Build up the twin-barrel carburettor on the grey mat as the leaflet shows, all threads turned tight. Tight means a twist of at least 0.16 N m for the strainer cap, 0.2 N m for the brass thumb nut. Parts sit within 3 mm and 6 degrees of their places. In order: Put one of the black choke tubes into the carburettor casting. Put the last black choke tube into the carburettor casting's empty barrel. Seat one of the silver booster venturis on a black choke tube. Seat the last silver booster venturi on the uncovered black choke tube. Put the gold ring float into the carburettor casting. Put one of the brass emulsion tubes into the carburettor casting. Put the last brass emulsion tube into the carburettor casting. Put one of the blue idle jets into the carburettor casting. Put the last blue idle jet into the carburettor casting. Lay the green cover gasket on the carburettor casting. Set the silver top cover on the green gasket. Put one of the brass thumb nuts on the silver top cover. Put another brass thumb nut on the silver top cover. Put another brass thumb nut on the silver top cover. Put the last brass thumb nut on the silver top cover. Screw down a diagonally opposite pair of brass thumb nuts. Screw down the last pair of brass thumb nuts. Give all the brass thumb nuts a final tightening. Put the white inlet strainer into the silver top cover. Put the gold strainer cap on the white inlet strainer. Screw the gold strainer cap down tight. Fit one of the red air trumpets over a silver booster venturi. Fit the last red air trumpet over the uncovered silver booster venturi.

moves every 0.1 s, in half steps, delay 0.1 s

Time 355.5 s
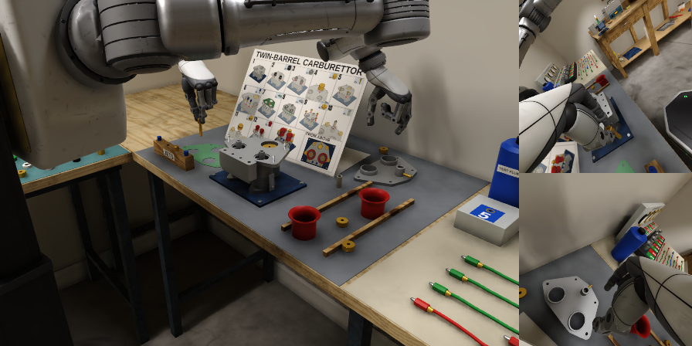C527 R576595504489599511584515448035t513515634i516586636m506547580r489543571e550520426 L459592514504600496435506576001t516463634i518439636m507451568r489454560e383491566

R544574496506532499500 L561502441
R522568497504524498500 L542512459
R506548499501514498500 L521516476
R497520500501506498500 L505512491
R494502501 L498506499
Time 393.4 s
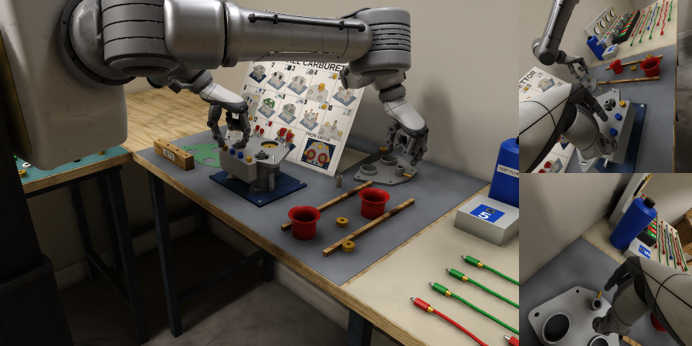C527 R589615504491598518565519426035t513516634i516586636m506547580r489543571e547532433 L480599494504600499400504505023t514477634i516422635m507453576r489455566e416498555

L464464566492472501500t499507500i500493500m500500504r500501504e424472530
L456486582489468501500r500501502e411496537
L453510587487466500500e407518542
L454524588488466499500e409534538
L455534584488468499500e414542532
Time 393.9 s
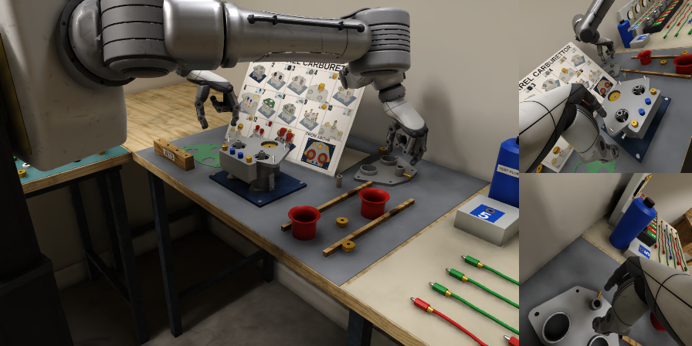C527 R589615504491598518565519426035t513516634i516586636m506547580r489543571e547532433 L471594511504600491402502479036t513486634i516413635m507453580r489457571e395494564

L456542582488468499500
L458548577490466497500
L459554572490466497500
L460562571488466496500e436566511
L464568566489466494500e443566509
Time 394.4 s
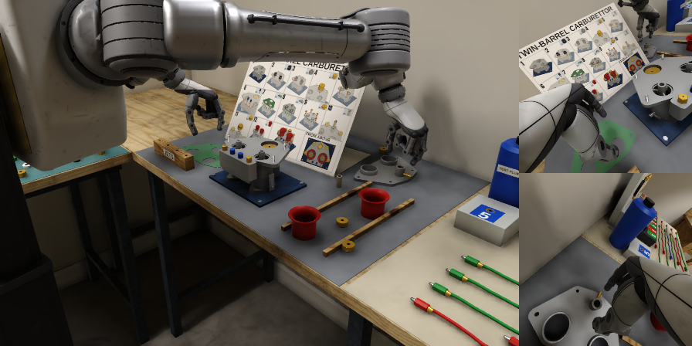C527 R589615504491598518565519426035t513516634i516586636m506547580r489543571e547532433 L459608534511598481415499447036t513486634i516413635m507453580r489457571e372508571

L471566551492470494500
L480560532494478495500
L489542517497486498500
L495518504
hold
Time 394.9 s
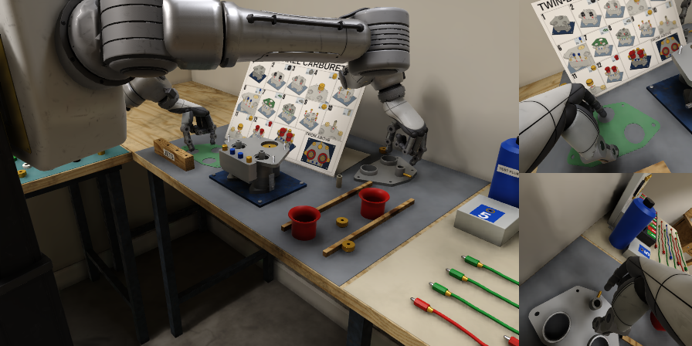C527 R589615504491598518565519426035t513516634i516586636m506547580r489543571e547532433 L454623545519596478428498431036t513486634i516413635m507453580r489457571e361525572

L500498497
hold
L500506497
L501522496
L501528496e511528499
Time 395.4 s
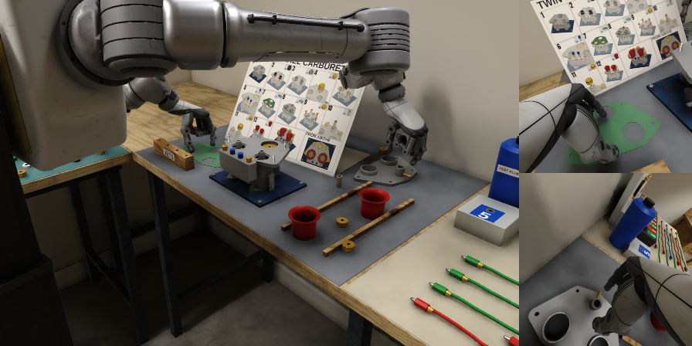C527 R589615504491598518565519426035t513516634i516586636m506547580r489543571e547532433 L454624544519596478428498431036t513486634i516413635m507453580r489457571e361526572

L500522497e508520499
L498512499e506512499
L498504499e506506499
Le503504500
hold
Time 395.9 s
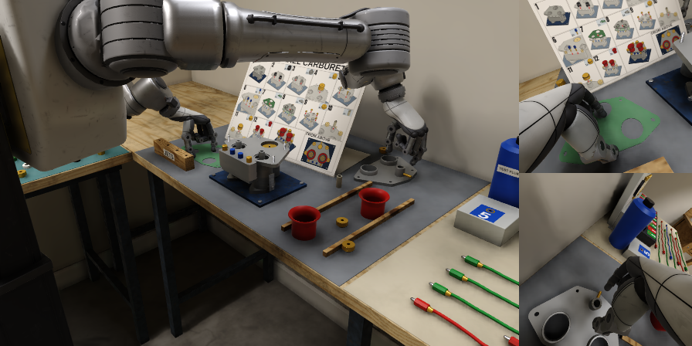C527 R589615504491598518565519426035t513516634i516586636m506547580r489543571e547532433 L454628544519596478428499431036t513486634i516413635m507453580r489457571e362530571

hold
Lt501496500i500503500
Lt501492500i500507500
Lt502489500i500510500
Lt500497500i500503500
Lt500493499i500507499m500500498r500500498
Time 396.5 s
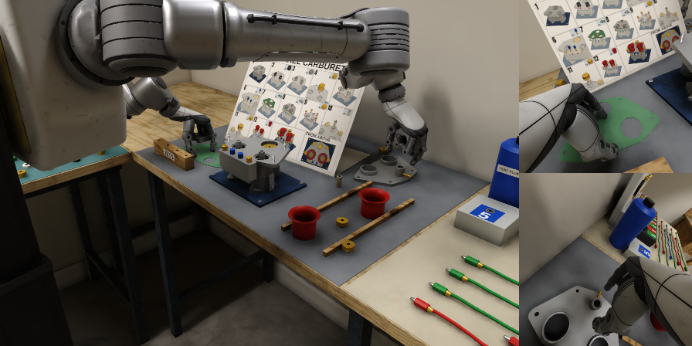C527 R589615504491598518565519426035t513516634i516586636m506547580r489543571e547532433 L454628544519596478428499431032t513483634i516417636m507453580r489457571e362530571

Lt501488498i501512498m500500496r500500497
Lt501487498r500500497
L498498499t501487498i501512498m500500497r500500497
L497488498t501487498m500500497r500500497
L498474499t501487498m500500497r500500497e502480501
L500452497t501487498m500500497r500500497e503458502
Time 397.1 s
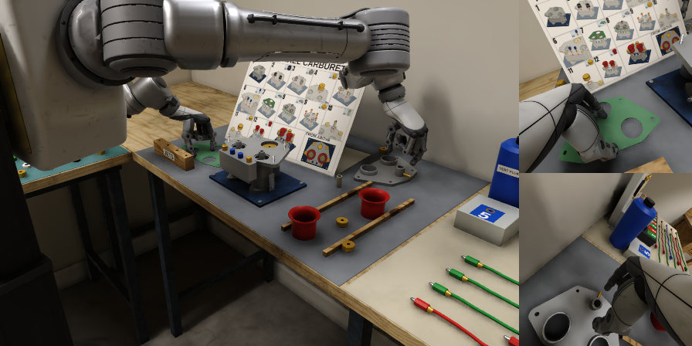C527 R589615504491598518565519426035t513516634i516586636m506547580r489543571e547533433 L454627544519596478428498431031t513483634i516417635m507453574r489457566e362529571

L502428494t501487498m500500497r500499497e499442502
L506412489t501487498m500500497r500499497e501432498
L512404481t501487498m500500497e510422497
L520406470500500500500t501487498m500499497r500499498e525424494
L535410459t501487498e545432492
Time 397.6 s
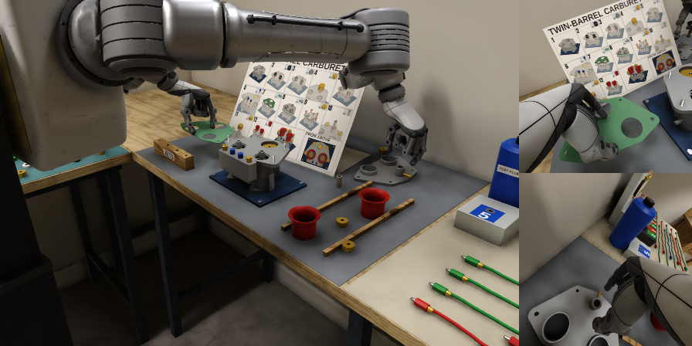C527 R589615504491598518565519426035t513516634i516586636m506547580r489543571e547533433 L456606541519596478428499431031t513482634i516417635m507453569r489455562e361514571

L546426444t501487498r499499499e562448492
L556444432t501487498r499498499e583462491
L562464424t501487498e601478487
L565482419t501487498e613492481
L567494417t501487498e619502474
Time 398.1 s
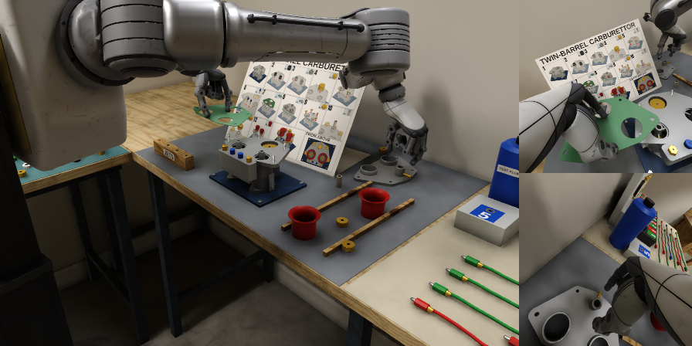C527 R589615504491598518565519426035t513516634i516586636m506547580r489543571e547532433 L471591524519596478428499431032t513482634i516417635m507452568r488453560e380501569

L565504419501498498500t501487498e615516470
L564512421t501487498e612522463
L561518421t501487498e605524460
L553520432t501487498e585528462
L535522451t501487498e556530473
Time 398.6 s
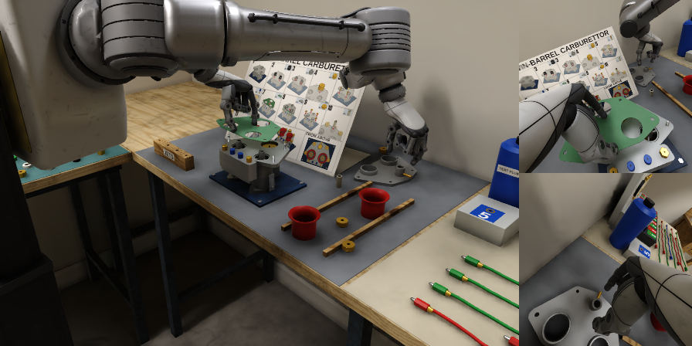C527 R589615504491598518565519426035t513515634i516586636m506547580r489543571e547532433 L489594503519596479429499430032t513482634i516417635m507452568r488453560e411504560

L517516475t501487498e529522485
L505510491t501487498
L498504499t501487498
L497502500t501487498
Lt501487498
